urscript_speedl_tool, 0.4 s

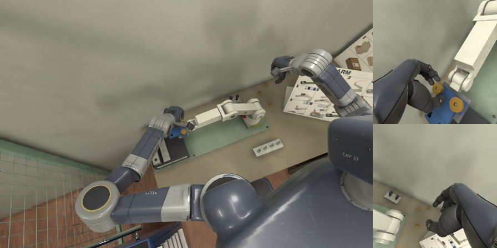R 306 701 510, 0 100 1, -18 -1 98, 19, tips 14 23 124, 15 71 126, 7 43 74, -9 40 66, -22 39 59. L -133 784 355, 0 100 0, -16 0 -99, 32, tips 16 -23 124, 25 -70 126, 6 -70 125, -10 -41 59, -22 -41 53. Base. Camera 1065, -12 91 40, 99 13 0

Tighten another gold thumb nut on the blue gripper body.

speedl(in_tool([0.000, 0.000, 0.000, 0.00, 0.00, 0.00]), a=5) # right
rq_move(206) # right
set_thumb([0.000, 0.000, 0.000]) # right
set_index([0.000, 0.000, 0.000]) # right
set_middle([0.000, 0.000, 0.000]) # right
set_ring([0.000, 0.000, 0.000]) # right
set_little([0.000, 0.000, 0.000]) # right
speedl(in_tool([0.003, 0.001, 0.002, 0.00, 0.00, -0.22]), a=5) # left
rq_move(167) # left
set_thumb([-0.003, -0.001, 0.000]) # left
set_index([-0.003, 0.000, 0.000]) # left
set_middle([-0.002, 0.001, 0.002]) # left
set_ring([0.000, 0.005, 0.014]) # left
set_little([0.001, 0.004, 0.010]) # left
set_base([0.000, 0.000, 0.000])
